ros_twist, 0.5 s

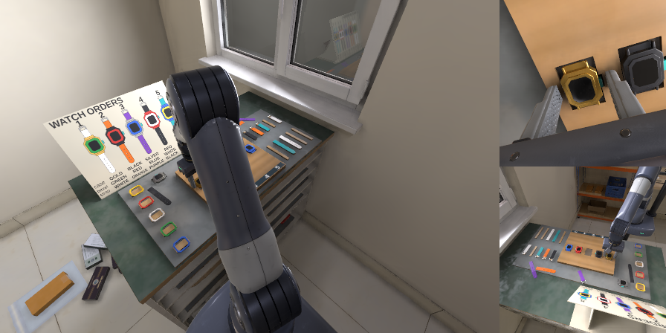R 510 -132 903, -1 -1 -100, 4 -100 1, 52. Base. Head -43 46. Camera -1 98 1530, 50 -48 -72, -69 -73 0

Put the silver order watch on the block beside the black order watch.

twist: {linear: {x: 0.033, y: 0.022, z: 0.047}, angular: {x: 0.01, y: -0.01, z: 0.36}}
gripper: {position: 0.055}
cmd_vel: {linear: {x: 0.000, y: 0.000}, angular: {z: 0.000}}
head: {pan: 0.00, tilt: 0.00}
